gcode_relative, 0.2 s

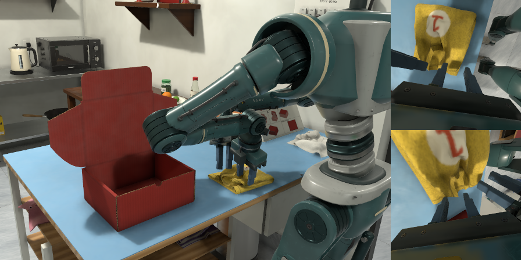R 351 91 58, -38 35 -85, -91 -2 41, 36. L 255 89 55, 20 -19 -96, -98 3 -21, 40. Base. Camera -428 869 570, 72 -60 -33, -63 -78 3

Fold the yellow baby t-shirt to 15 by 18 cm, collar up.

T1 G91 G1 X-1.9 Y2.2 Z-11.4 A0.0 B-0.4 C0.0 S35.9
T2 G91 G1 X1.2 Y-3.4 Z-10.4 A0.5 B0.8 C0.0 S39.8
